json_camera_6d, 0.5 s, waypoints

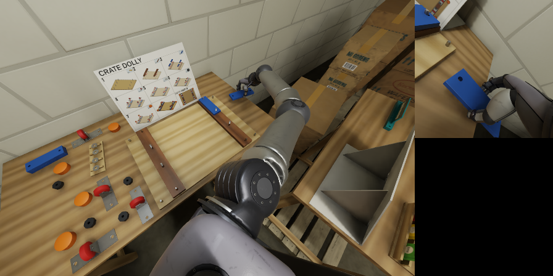R 198 -262 812, 0 54 84, -41 -77 49, 42, tips 14 10 104, 20 65 105, 5 65 105, -9 36 47. Base. Head -54 57. Camera 594, 0 -54 -84
{"arm": {"position": [0.198, -0.262, 0.812], "rotation": [-0.913, 0.340, -0.223, -0.407, -0.770, 0.491], "gripper": 0.042, "thumb": [0.014, 0.010, 0.104], "index": [0.020, 0.065, 0.105], "middle": [0.005, 0.065, 0.105], "ring": [-0.009, 0.036, 0.047]}, "base": [0.000, 0.000, 0.000], "head": [-0.949, 1.000]}

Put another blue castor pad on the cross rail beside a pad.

{"arm": {"position": [0.197, -0.264, 0.816], "rotation": [-0.913, 0.341, -0.222, -0.407, -0.768, 0.494], "gripper": 0.028, "thumb": [0.015, 0.034, 0.099], "index": [0.019, 0.052, 0.103], "middle": [0.005, 0.054, 0.102], "ring": [-0.009, 0.037, 0.047]}, "base": [-0.017, 0.025, -0.054], "head": [-0.946, 0.999]}
